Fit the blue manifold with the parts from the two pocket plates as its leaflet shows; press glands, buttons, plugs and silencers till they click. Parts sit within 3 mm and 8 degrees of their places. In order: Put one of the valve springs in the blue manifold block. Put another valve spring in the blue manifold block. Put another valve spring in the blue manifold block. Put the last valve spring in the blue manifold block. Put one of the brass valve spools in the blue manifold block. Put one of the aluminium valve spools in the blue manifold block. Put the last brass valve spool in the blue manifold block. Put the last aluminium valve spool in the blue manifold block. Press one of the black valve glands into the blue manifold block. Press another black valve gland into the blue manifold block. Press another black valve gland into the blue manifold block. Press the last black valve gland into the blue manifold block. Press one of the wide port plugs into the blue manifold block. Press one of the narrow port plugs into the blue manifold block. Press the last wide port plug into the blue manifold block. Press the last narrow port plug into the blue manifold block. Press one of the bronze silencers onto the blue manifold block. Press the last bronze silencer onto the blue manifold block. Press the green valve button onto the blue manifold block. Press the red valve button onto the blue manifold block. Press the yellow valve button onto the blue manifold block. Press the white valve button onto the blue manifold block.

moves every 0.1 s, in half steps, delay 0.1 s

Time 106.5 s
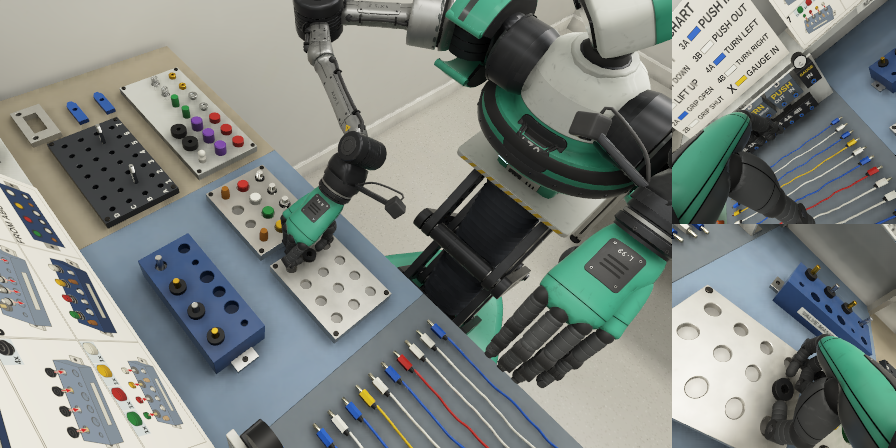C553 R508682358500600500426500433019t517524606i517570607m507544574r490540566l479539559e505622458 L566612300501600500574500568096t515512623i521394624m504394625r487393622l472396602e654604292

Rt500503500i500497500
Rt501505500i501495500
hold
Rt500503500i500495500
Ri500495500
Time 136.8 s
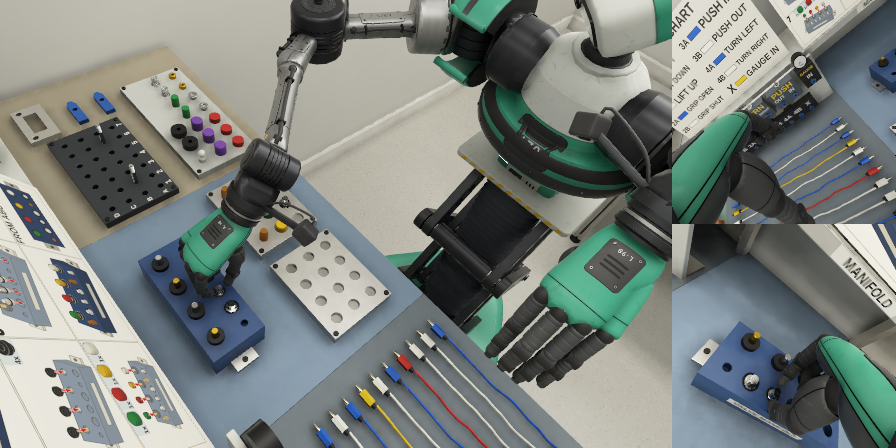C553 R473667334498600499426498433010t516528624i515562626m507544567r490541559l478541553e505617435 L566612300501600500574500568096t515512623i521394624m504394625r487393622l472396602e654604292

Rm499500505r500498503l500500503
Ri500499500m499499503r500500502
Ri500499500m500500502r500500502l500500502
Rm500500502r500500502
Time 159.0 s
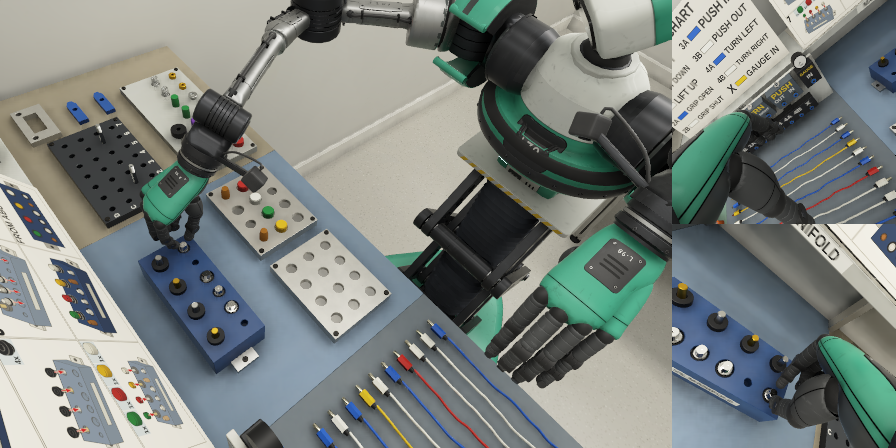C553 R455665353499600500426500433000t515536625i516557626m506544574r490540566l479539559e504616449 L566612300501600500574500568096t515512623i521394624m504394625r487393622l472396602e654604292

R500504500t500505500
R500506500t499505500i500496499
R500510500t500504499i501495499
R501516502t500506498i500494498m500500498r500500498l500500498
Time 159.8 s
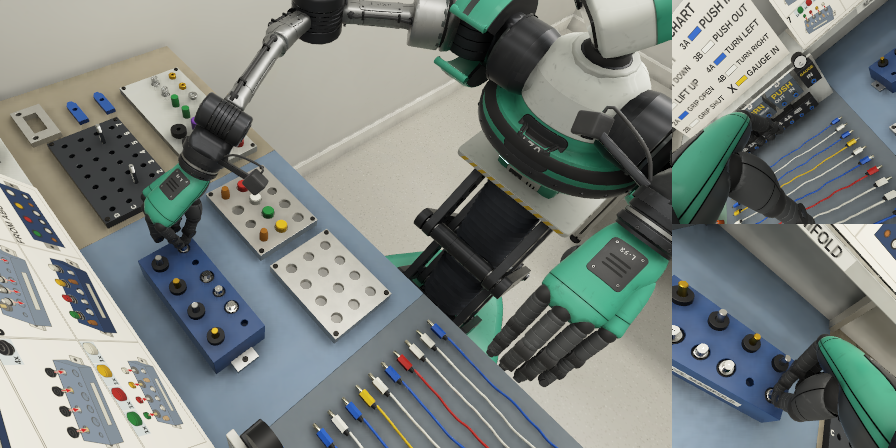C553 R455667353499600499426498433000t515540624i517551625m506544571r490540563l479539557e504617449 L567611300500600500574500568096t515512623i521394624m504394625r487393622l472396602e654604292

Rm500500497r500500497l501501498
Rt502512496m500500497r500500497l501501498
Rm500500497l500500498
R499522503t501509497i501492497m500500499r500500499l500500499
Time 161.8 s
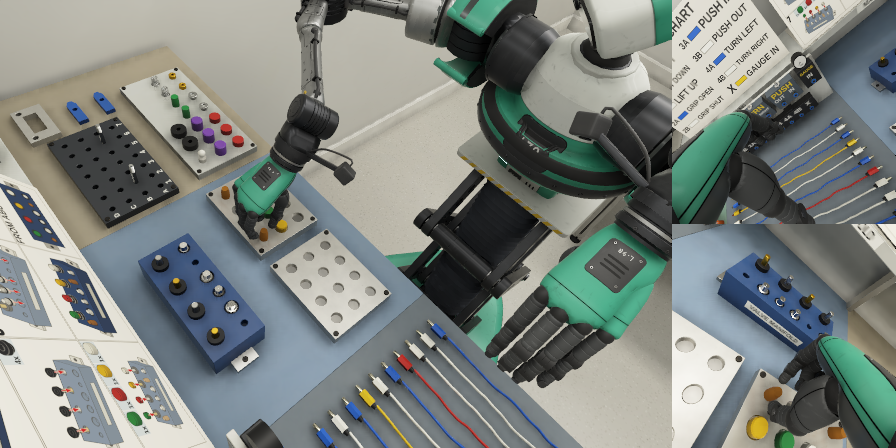C553 R487675367499600500426500433013t515527624i515566625m506544574r490540566l479539559e507618469 L566612300501600500574500568096t515512623i521394624m504394625r487393622l472396602e654604292

hold
hold
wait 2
Rt500504500i500496500
hold
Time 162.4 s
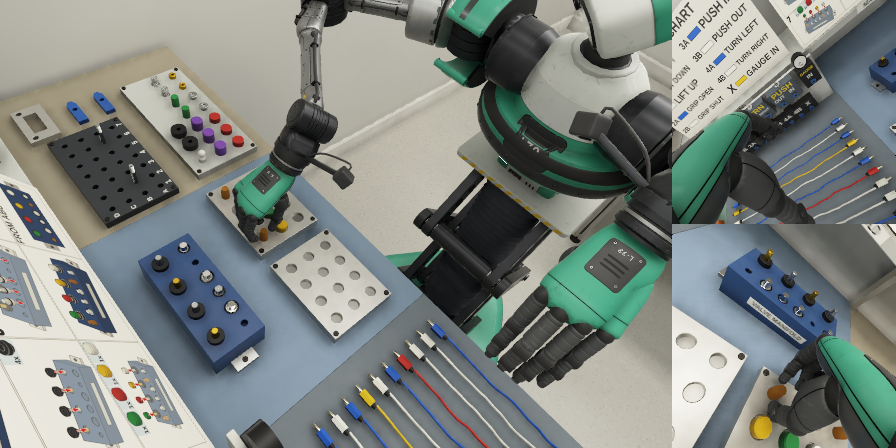C553 R487676367500600500426500433012t515528624i515565625m506544574r490540566l479539559e507619469 L566612300501600500574500568096t515512623i521394624m504394625r487393622l472396602e654604292

Rt500504500i500496500
Rt500503500i500496500
Rt500503500i500496500
Rt500503500i501495500
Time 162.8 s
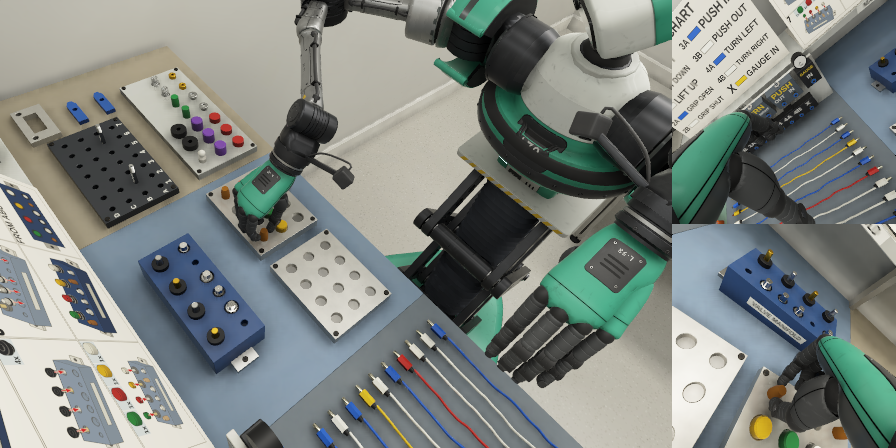C553 R487676367500600500426500433005t515532624i515561626m506544574r490540566l479539559e507619469 L566612300501600500574500568096t515512623i521394624m504394625r487393622l472396602e654604292

Rt500501499i500497499
Rt501505499i501495498m500500497r500500498l500501498
Rr500500497l501500497
Rt501507499i501495499m500500497l501500497
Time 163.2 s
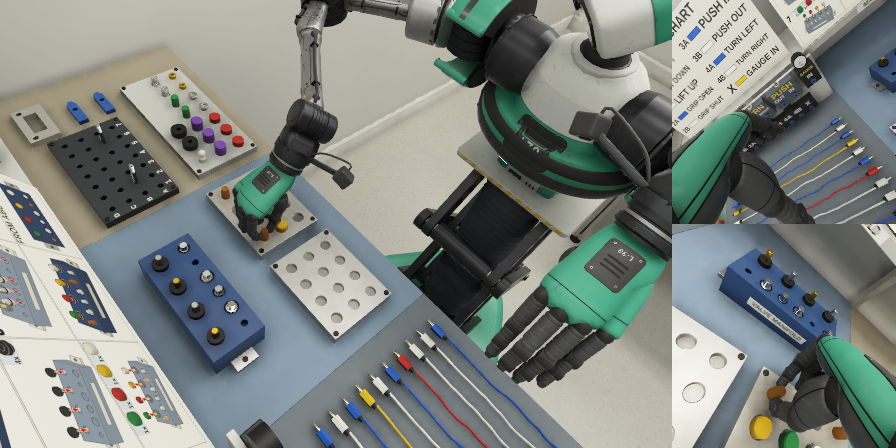C553 R487676367500600500426500433005t515532624i516559625m506544572r490541564l479539558e507619469 L566612300501600500574500568096t515512623i521394624m504394625r487393622l472396602e654604292

Rm500500497r500500497l501500498
Ri501494498m500500497r500500497l500500498
Rm500500497
R500496500m500500497r499500497l500501498
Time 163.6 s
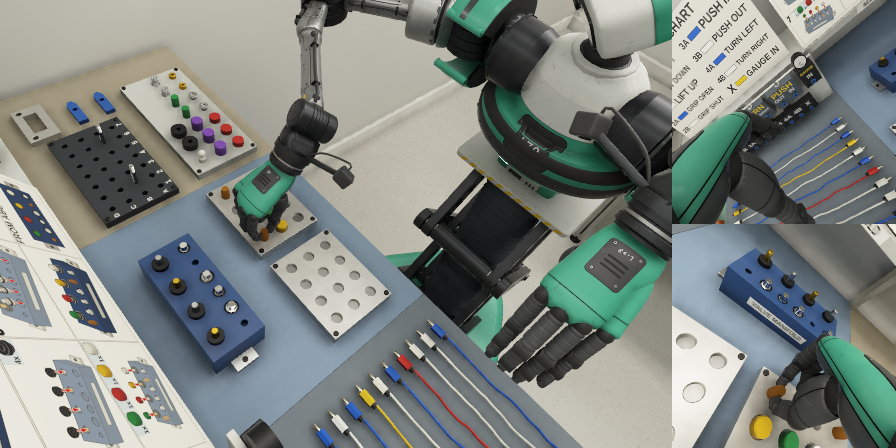C553 R487676367500600500426500433004t515533625i516559625m507544569r491540561l479539555e507619469 L566612300501600500574500568096t515512623i521394624m504394625r487393622l472396602e654604292

R500490500m500500497r499501498
R500476500t501507498
R500460500
R498442488r500501499l500501499e495478487
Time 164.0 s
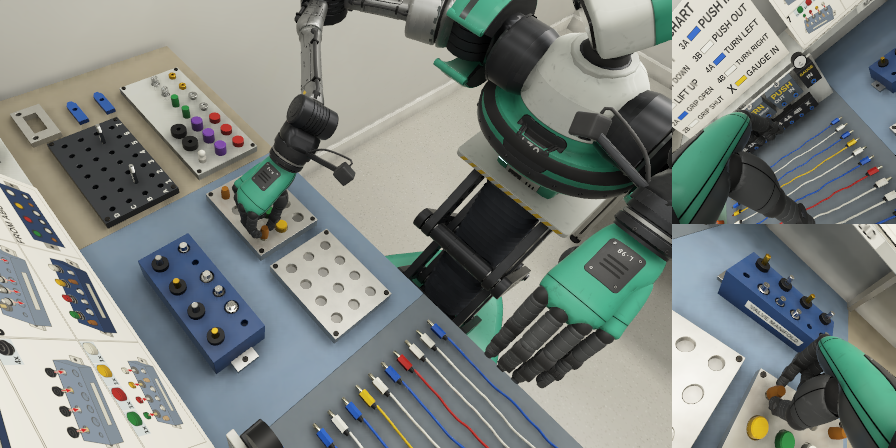C553 R487671367499600500426500433004t515533624i516559625m507544566r490541559l479540554e507617469 L566612300501600500574500568096t515512623i521394624m504394625r487393622l472396602e654604292

R497430468e491474469
R495438439
R496456414
R495480399
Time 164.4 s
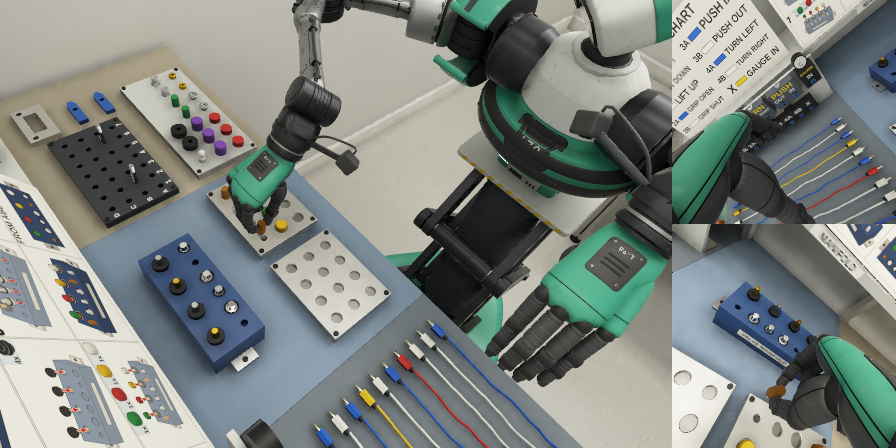C553 R486660355500600500426500433004t515533624i516560625m507544566r490542558l478541553e505613458 L566612300501600500574500568096t515512623i521394624m504394625r487393622l472396602e654604292

R492492394
R492498394
R494500393e509494396
R496508405
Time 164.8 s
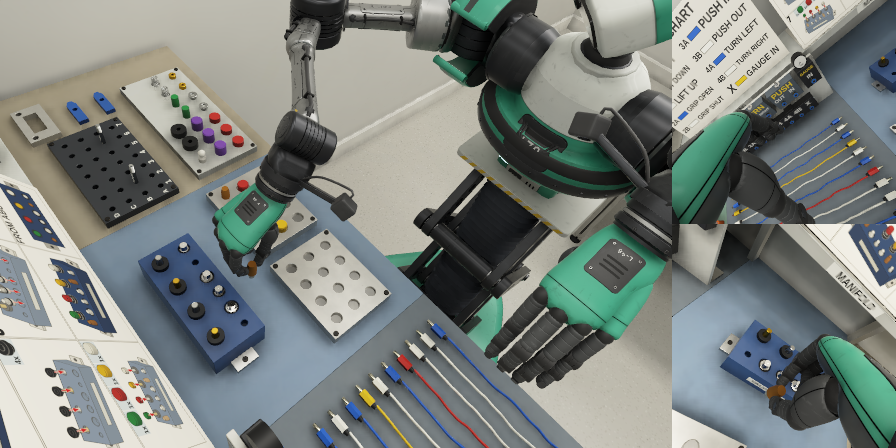C553 R485659333501600501426501433004t515533624i516560625m507544566r490542558l478541553e505613436 L566612300501600500574500568096t515512623i521394624m504394625r487393622l472396602e654604292

R495516421
R497524450
R497524477
R497518495
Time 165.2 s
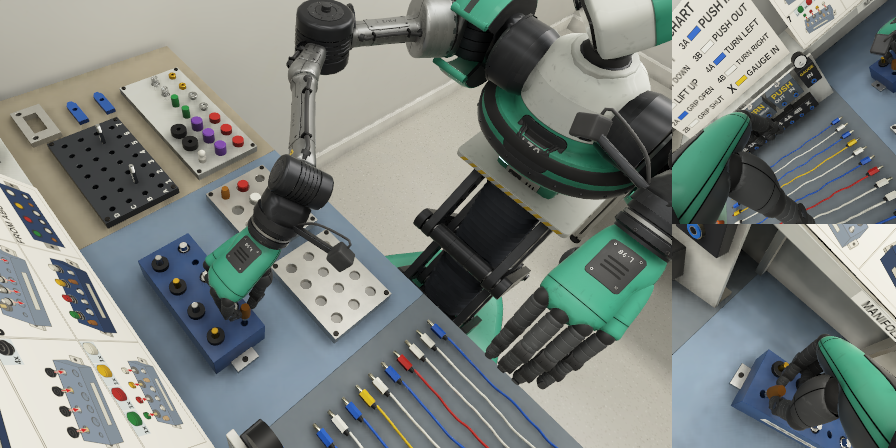C553 R484663322500600501426501433004t515533624i516560625m507544566r490542558l478541553e507615424 L566612300501600500574500568096t515512623i521394624m504394625r487393622l472396602e654604292

hold
hold
hold
hold
R498500501503500496500
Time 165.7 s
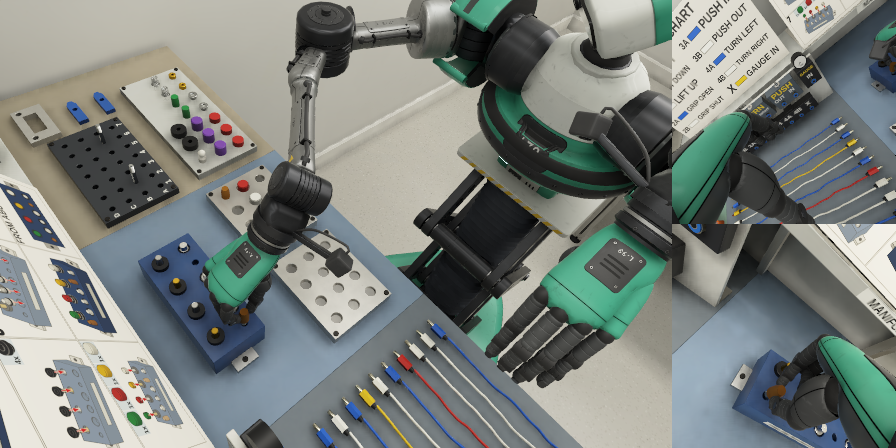C553 R484664321500600500426500433004t515533624i516560625m507544566r490542558l478541553e507615424 L566612300501600500574500568096t515512623i521394624m504394625r487393622l472396602e654604292

R498502501504500495500
R500506500
R502510499
R500510500
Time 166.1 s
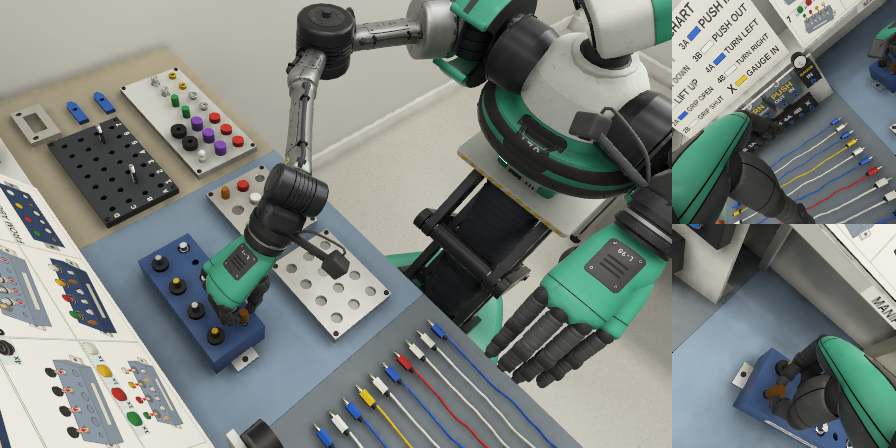C553 R484665322502600502426503433004t515533624i516560625m507544566r490542558l478541553e508616423 L566612300501600500574500568096t515512623i521394624m504394625r487393622l472396602e654604292

R500510500
R500510500
R500508500
R500504500
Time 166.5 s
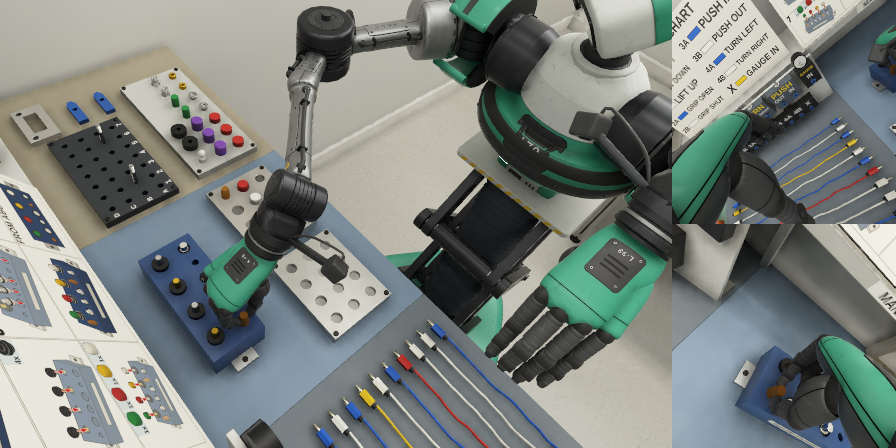C553 R484667322502600502426503433004t515533624i516560625m507544566r490542558l478541553e508617423 L566612300501600500574500568096t515512623i521394624m504394625r487393622l472396602e654604292

hold
hold
R501506502t501510497i501492498
R501512502t502519493i502483494
R500522500t504528488i505473488
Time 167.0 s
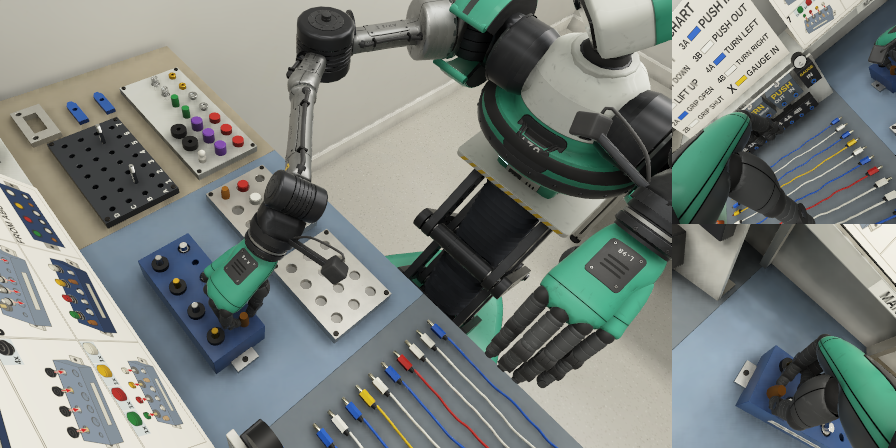C553 R484668322502600502426502433003t515534624i516560625m507544566r490542558l478541553e508617423 L566612300501600500574500568096t515512623i521394624m504394625r487393622l472396602e654604292

R500528500502500499500t504529487i506471487m500501498r500501499l500500499
R501528502t504529487r500501498
Rm500501498
R498526501i506471486l500501499
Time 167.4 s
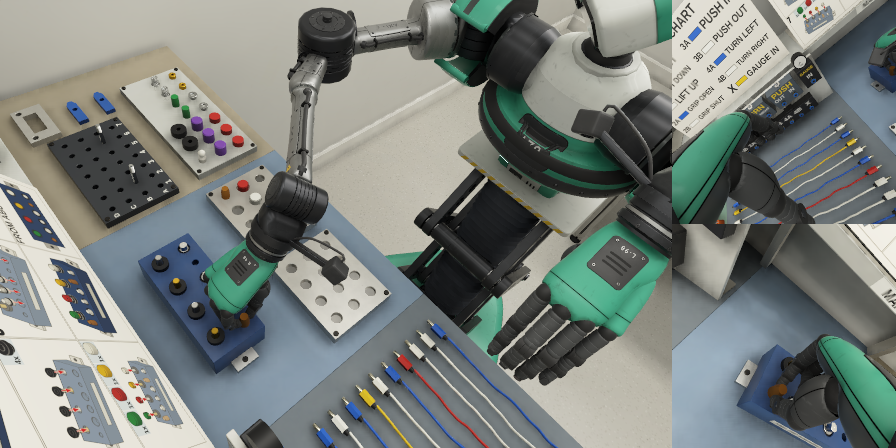C553 R484668322501600501426502433002t515535624i516559625m507545564r490543557l478541552e508618423 L566612300500600500574500568096t515512623i521394624m504394625r487393622l472396602e654604292

Rm500500499
Rt502522491i504478490
R498520501t501508498i501492498l500499500
R500516500t500499500i499501500m500500501
R503510501i499502500
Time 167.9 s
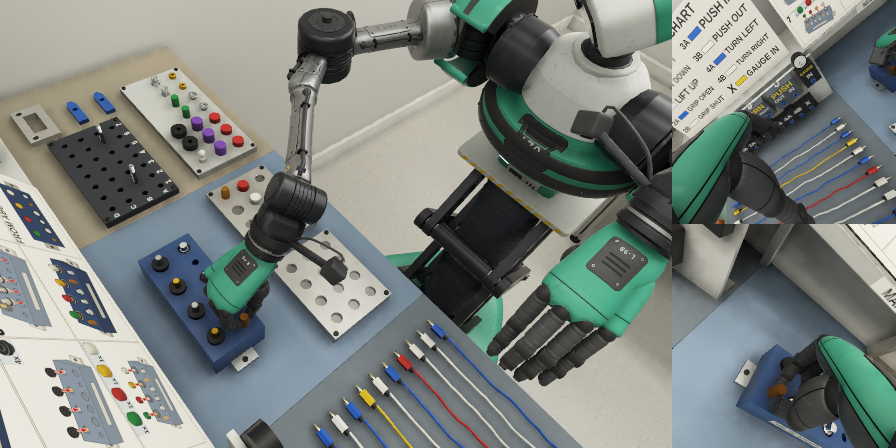C553 R483669322502600502426502433004t514533624i516558625m507545563r490543557l478541551e508618423 L566612300501600500574500568096t515512623i521394624m504394625r487393622l472396602e654605292

R503502501t501499500i500503500
R501498502t501499499i500503500
R500494500t501496500i499506500m500500501r500499502l501500501
R500492500i499506500m500498504r500498504l501500503
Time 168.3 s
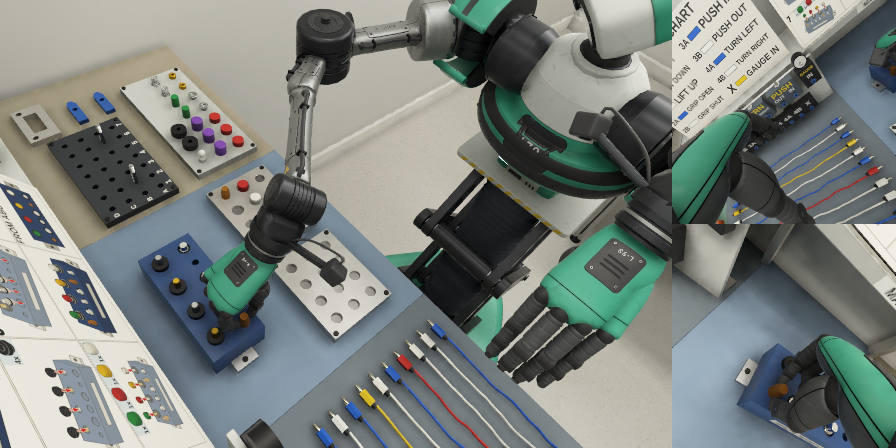C553 R484669322502600503426503433008t515531624i516562625m507545564r490542557l478541551e508618423 L566612300501600500574500568096t515512623i521394624m504394625r487393622l472396602e654605292

R500490500i499504501m500499503r500499503l501499503
R500478500m500497505r500497504l501498505
R499464503m500498504r500498504e499478503
R498462517m500498504l500500503
